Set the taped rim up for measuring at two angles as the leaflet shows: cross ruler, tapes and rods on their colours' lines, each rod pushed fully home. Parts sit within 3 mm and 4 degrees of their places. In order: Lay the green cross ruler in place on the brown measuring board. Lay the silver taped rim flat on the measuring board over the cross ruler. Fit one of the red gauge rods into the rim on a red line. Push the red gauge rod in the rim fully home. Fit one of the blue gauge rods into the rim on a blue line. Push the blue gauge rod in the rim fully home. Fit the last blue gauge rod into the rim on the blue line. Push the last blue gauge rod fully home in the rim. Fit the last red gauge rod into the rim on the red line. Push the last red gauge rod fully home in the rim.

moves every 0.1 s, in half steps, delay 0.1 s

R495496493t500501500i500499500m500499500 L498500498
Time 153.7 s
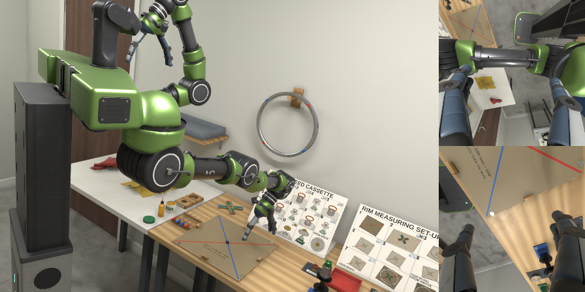C517 R568683562500600500582500557126t500425646i512574647m488574647e529596511 L443528559500600500418499443126t500575645i512426647m488426647e482552585

R502500498505498497500t500509500i500491500m500491500
R513506507510496490500t500512500i500488500m500488500
R527512518518494484500t500511500i500489500m500489500
R525510518518496485500t500510499i500490499m500490499 L497498495
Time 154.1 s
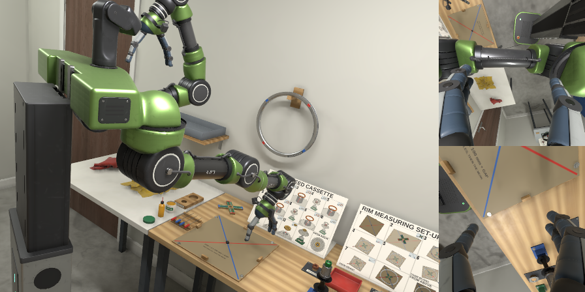C517 R571684564504600505581494558109t500436646i512562647m488562647e529594511 L443528559500600499418499443126t500575645i512426647m488426647e482552586

Rt500511500i500489500m500489500
R504500501505498495500t500511500i500489500m500489500
Rt500512500i500488500m500488500
Rt500511500i500489500m500489500
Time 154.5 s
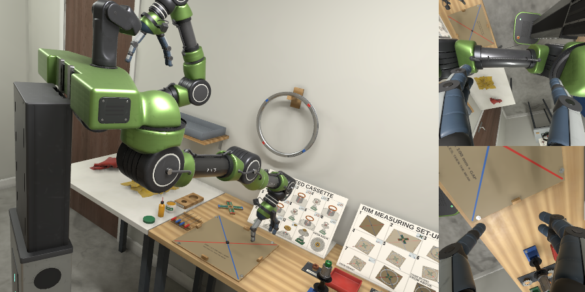C517 R574685566509599510580487559080t500451646i512548647m488548647e530592511 L443528559500600500418499443126t500575645i512426647m488426647e482552585

R497496495500500500500t500511500i500489500m500489500
R493498492t500511500i500488500m500488500
Rt500512500i500488500m500488500
Rt500504499i500497499m500497499
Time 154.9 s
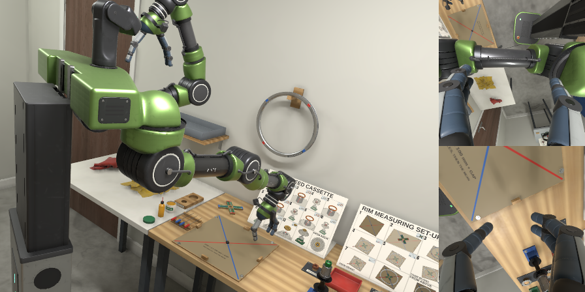C517 R573685566508599509580488559053t500464646i512535647m488535647e530592511 L443528559500600500418499443126t500575645i512426647m488426647e482552585

Rt500501500i500499500m500499500
Rt500504499i500497499m500497499
Rt500518496i500486498m500486498
Rt500504500i500496500m500496500
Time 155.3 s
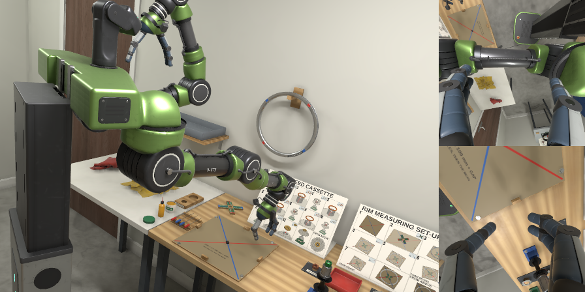C517 R573685566508599510580488559045t500469645i512531646m488531646e530592511 L443528559500600500418499443126t500575645i512426647m488426647e482552585

Rt500510498i500492499m500492499
Rt500494502i500504501m500504501
R499498496
R503500497504496499500i500504501m500504501
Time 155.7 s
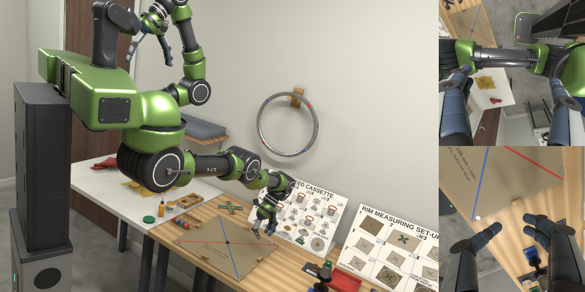C517 R574685566508599510580488559042t500470645i512529646m488529646e530593511 L443528559500600500418499443126t500575645i512426647m488426647e482552585

R511504498507494497500
R519504498511488496500
R529508500515484495500t500499500
R535510500518480492500
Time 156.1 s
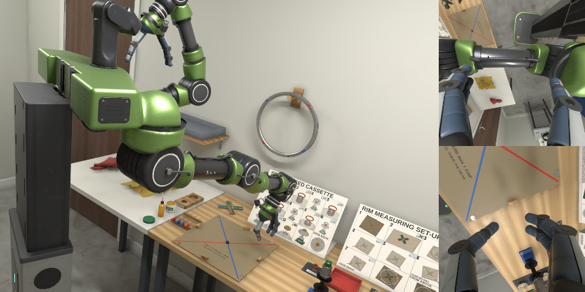C517 R577686567509598516576483563044t500469645i512530647m488530647e530597509 L443528559500600499418499443126t500575645i512426647m488426647e482552585

R541512499521476490500e502554472
R546512498523472487500e503560470
R549510492526466485500e502574462
R550508487526462483500e499572459
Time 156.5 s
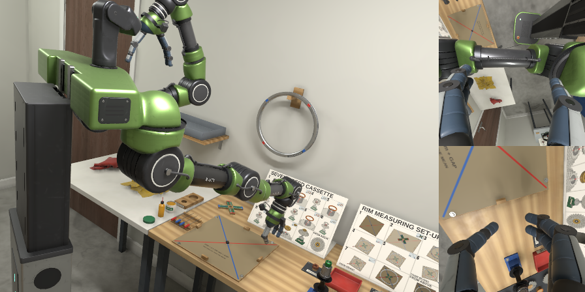C517 R586688568512595530564470571044t500468645i512530647m488530647e531607504 L443528559500600499418499443126t500575645i512426647m488426647e482552585

R550506478525458481500
R550502470523456479500
R546498461522454474500
R540496449519452471500
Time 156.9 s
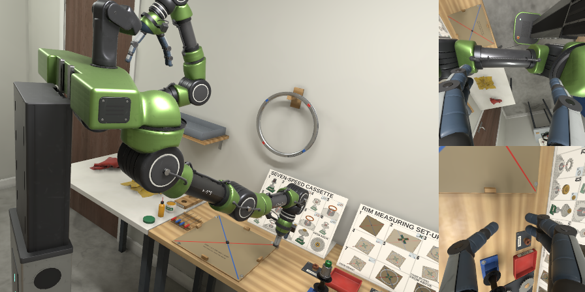C517 R595689564513588546539453579045t500468645i512530647m488530647e529621495 L443528559500600499418499443126t500575645i512426647m488426647e482552585

R532494439515448471500
R526490428511446470500
R518486418507446467500
R508484408502448466500
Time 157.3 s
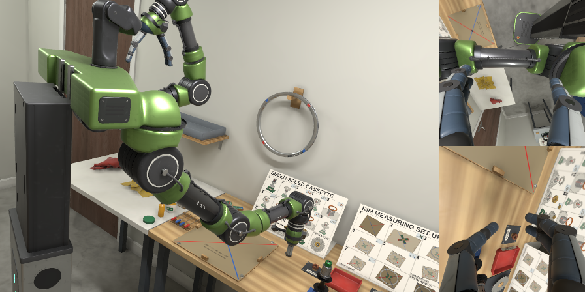C517 R600688553511582557504443582045t500468645i512530647m488530647e524636484 L443528559500600499418499443126t500575645i512426647m488426647e482552585

R500482400498448465500
R491478392493450466500
R484476386489452465500
R477474382485454466500
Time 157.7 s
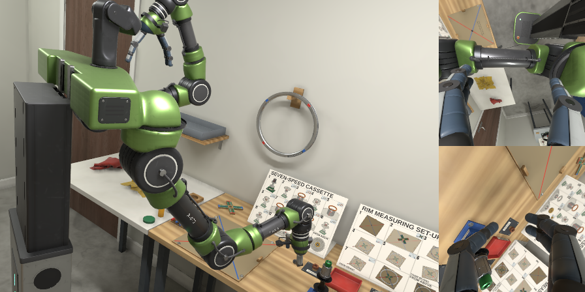C517 R599684535511581558467448579045t500468645i512530647m488530647e515649472 L443528559500600499418499443126t500575645i512426647m488426647e482552585

R469472380481456467500
R465470380478460469500
R461470383476464472500
R459468388475468474500
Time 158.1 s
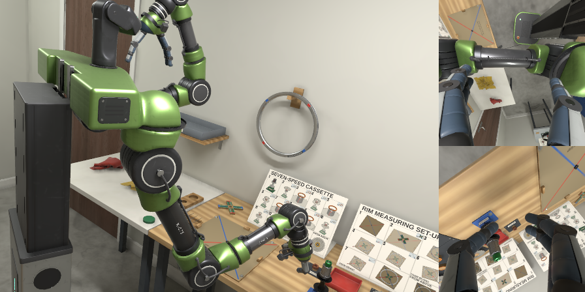C517 R594680514513585550440467573045t500468645i512530647m488530647e504658461 L443528559500600500418499443126t500575645i512426647m488426647e482552585

R460468395475472476500
R458468403474476478500
R461470409476480480500
R462472422479484485500
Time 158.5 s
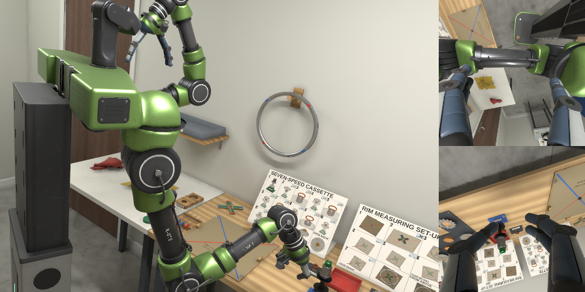C517 R587674496518590539426487566045t500468645i512530647m488530647e494662454 L443528559500600500418499443126t500575645i512426647m488426647e482552585

R468474433480488487500
R473478447484490490500
R479484458487492493500
R485488474493496496500
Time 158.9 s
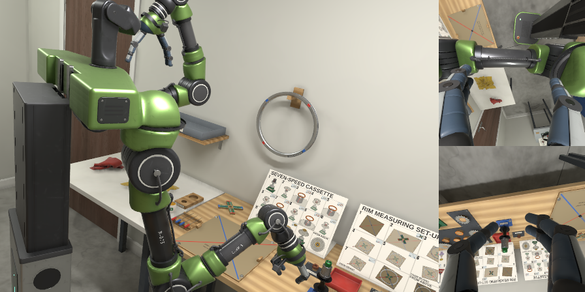C517 R582670485522593531421499561045t500468645i512530647m488530647e488664451 L443528559500600500418499443126t500575645i512426647m488426647e482552585

R491494486497498497500
hold
hold
hold
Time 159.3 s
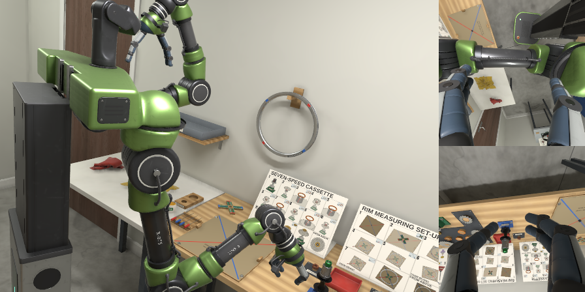C517 R581670484523593530420500561045t500468645i512530647m488530647e487665450 L443528559500600500418499443126t500575645i512426647m488426647e482552585

hold
hold
R498496498
hold
hold
R496498499
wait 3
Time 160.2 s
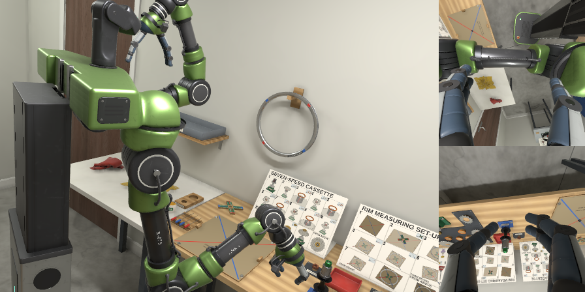C517 R581670484523593530420500561045t500468645i512530647m488530647e487665450 L443528559500600500418499443126t500575645i512426647m488426647e482552585

B503501503
B511502510
B522504520
B532506529
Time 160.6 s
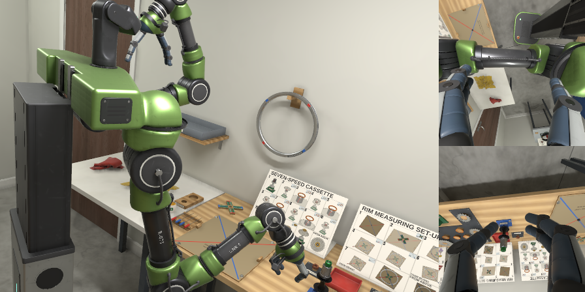C517 R583669491522592531419500558045t500468645i512530647m488530647e491665455 L443527561500600500419500441126t500575645i512426647m488426647e482553590

B540508536
B546509542
B551511546
B552512549
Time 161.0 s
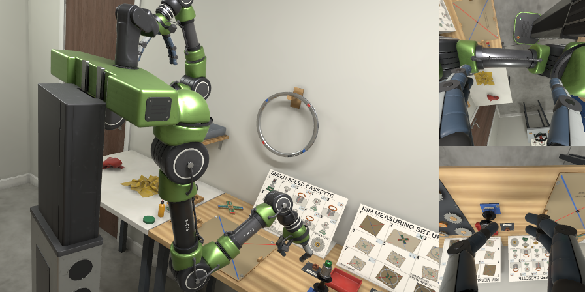C517 R595670529517593533412500547045t500468645i512530647m488530647e506665477 L448528581499600499428499431126t500575645i512426647m488426647e481553610

B552511548
B549510546
B544509541
B537508535
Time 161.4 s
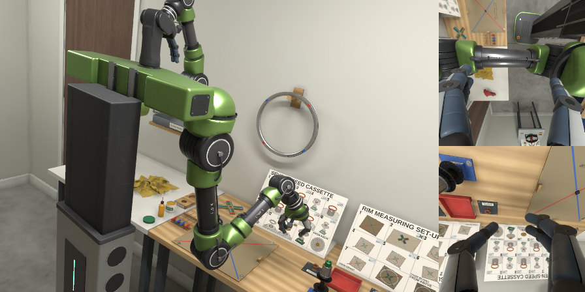C517 R600670566513593535407500536045t500468645i512530647m488530647e518665503 L447528598500600499437499422126t500575645i512426647m488426647e477552632

B529506527
B520504518
L496498491
hold
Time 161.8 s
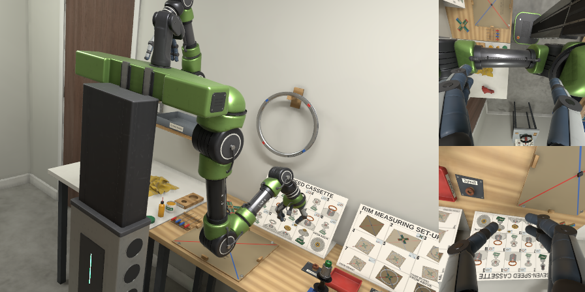C517 R601670579512593535405500531045t500468645i512530647m488530647e523665515 L446528605500600499440499420126t500575645i512426647m488426647e474552642

hold
hold
hold
hold
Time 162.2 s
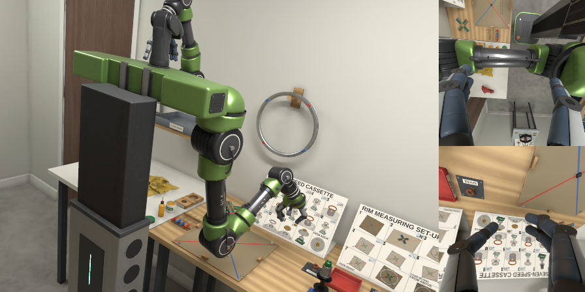C517 R601669577512593536405500532045t500468645i512530647m488530647e523665515 L446527602500600500440500420126t500575645i512426647m488426647e474552641

hold
hold
hold
hold
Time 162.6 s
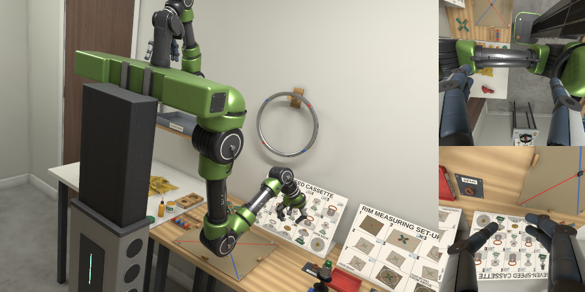C517 R601670578512593536405500532045t500468645i512530647m488530647e523665515 L446528604500600499440499420126t500575645i512426647m488426647e474552642

hold
hold
hold
L508482512490500508500
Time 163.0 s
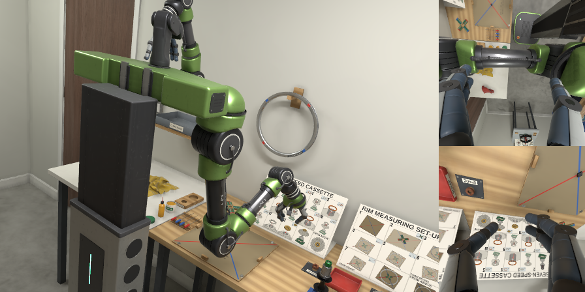C517 R601670578512593536405500532045t500468645i512530647m488530647e523665515 L446528604500600499440499420126t500575645i512426647m488426647e474552642

L517464524476500517500
L531446544456500531500
L541438556441500542500
L536424551427500553500
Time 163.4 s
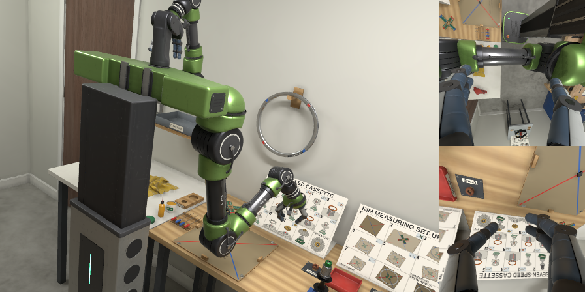C517 R601670578512593536405500532045t500468645i512530647m488530647e523665515 L451520609484596478443473423126t500575645i512426647m488426647e475556642

L525410536417500561500
L520394529409500566500
L525384534407500567500
L538380551407500567500
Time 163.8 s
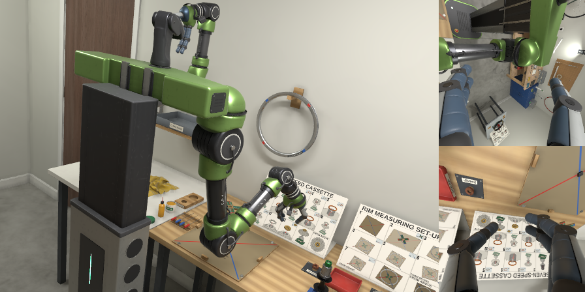C517 R601670578512593536405500532045t500468645i512530647m488530647e523665515 L455502615453561437464421451126t500575645i512426647m488426647e475565643

L552380571407500567500
L570388591407502567500
L587400607407502567500
L601418619411504566500
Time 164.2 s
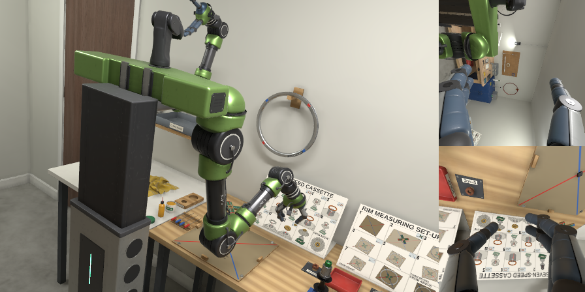C517 R601670578512593536405500532045t500468645i512530647m488530647e523665515 L466481629440498420501400501126t500575645i512426647m488426647e476577643

L610436623416504563500
L618456625421504560500
L622476624423504559500
L626498622428506558500
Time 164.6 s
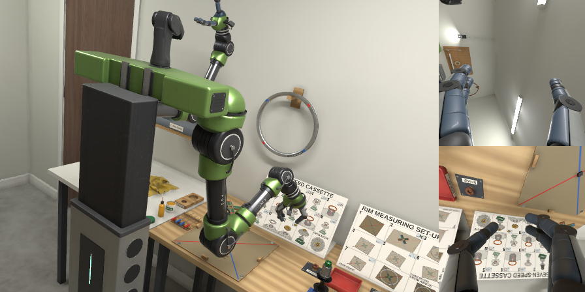C517 R601670578512593536405500532045t500468645i512530647m488530647e523665515 L487471652450442436536418545126t500575645i512426647m488426647e477588640

L629518621430506556500
L630536617432506555500
L626554606435506553500
L613580574434506557500
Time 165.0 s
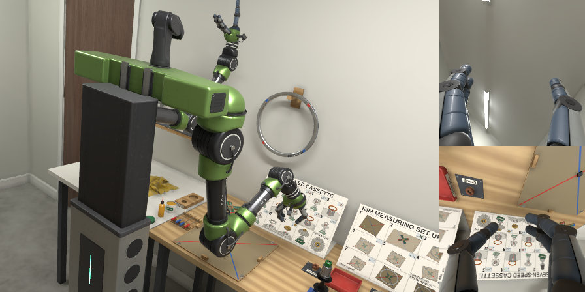C517 R601670578512593536405500532045t500468645i512530647m488530647e523665515 L511475673473409468559458569126t500575645i512426647m488426647e478599636

L596606540431508560500
L576634499428508564500
L561654466432506565500
L557660445449492571500
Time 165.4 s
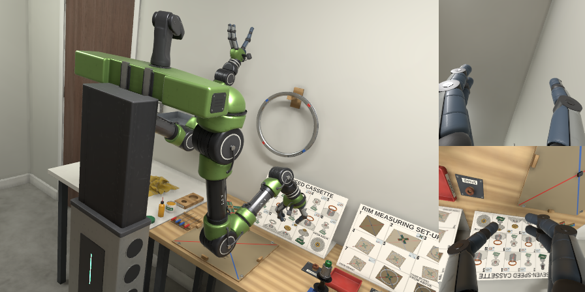C517 R601670578512593536405500532045t500468645i512530647m488530647e523665515 L528500677514402513567519572126t500575645i512426647m488426647e476621625

L563658438470480579500
L571652438496472589500
L575652439514470595500
L572652442525474598500
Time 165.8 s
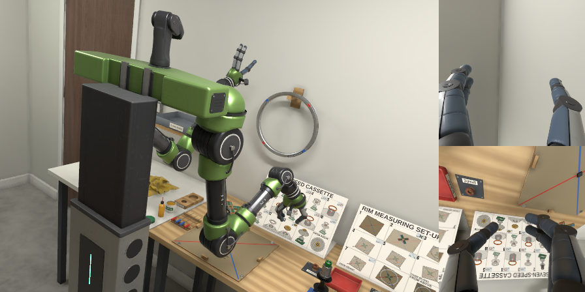C517 R601670578512593536405500532045t500468645i512530647m488530647e523665515 L542528666559422521535548580126t500575645i512426647m488426647e471637613

L566656445532480597500
L558660451531486593500
L548666458531492589500
L541668464530498587500
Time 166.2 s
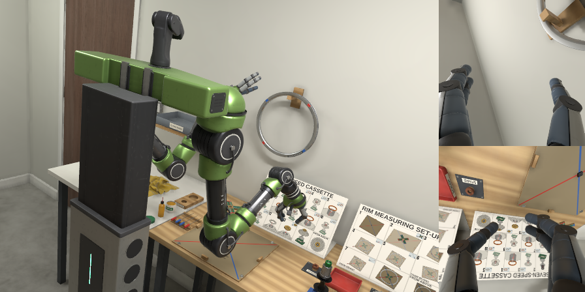C517 R601670578512593536405500532045t500468645i512530647m488530647e523665515 L553557658590460516502542591126t500575645i512426647m488426647e467645606

L535672471530502587500
L528674477530506587500
L522676484529510589500
L512676490529516589500
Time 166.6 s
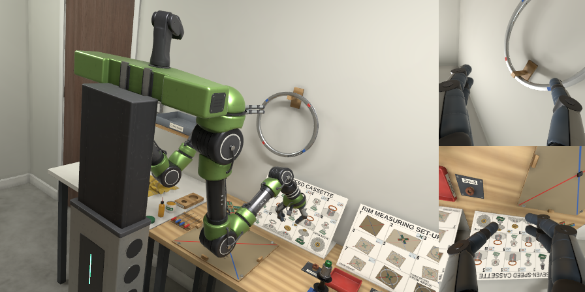C517 R601670578512593536405500532045t500468645i512530647m488530647e523665515 L558585654599502510490525596126t500575645i512426647m488426647e463649601

L505676497531520589500
L497678503531528591500
L489678512532532593500
L484674527532540595500
